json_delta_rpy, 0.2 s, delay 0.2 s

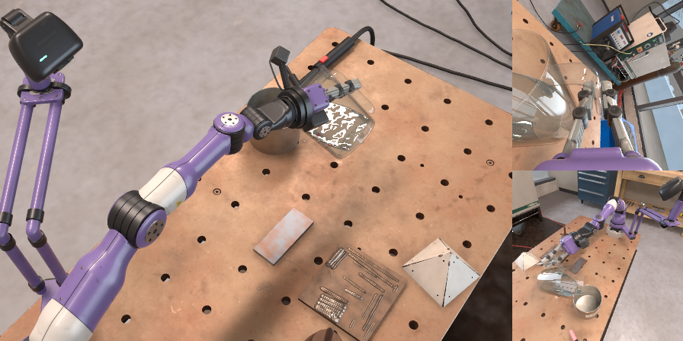R 499 424 231, 85 48 -23, 42 -34 84, 9. Camera 263 -277 1001, 6 58 -82, 99 -12 -1

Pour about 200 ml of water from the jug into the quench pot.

{"arm": {"position": {"x": -3.5, "y": 2.5, "z": 3.0}, "rotation": {"roll": -1.5, "pitch": -1.5, "yaw": 0.0}, "grip": 0.00}}
